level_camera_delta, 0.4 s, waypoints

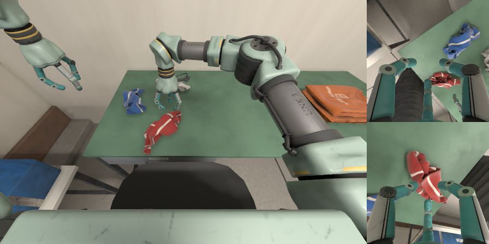R -65 408 416, -1 100 -8, -8 -8 -99, 46, tips 0 -31 147, 27 16 147, -27 16 146. L -418 275 396, -1 99 10, 3 -10 99, 55, tips 0 35 147, 31 -18 147, -31 -18 147. Base. Head 0 52. Camera 1363, 0 79 61, 100 0 0

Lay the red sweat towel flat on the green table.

R481539502496491500501t500499500i500500500m500500500 L500500500t500499500i500500499m500500500 E499500
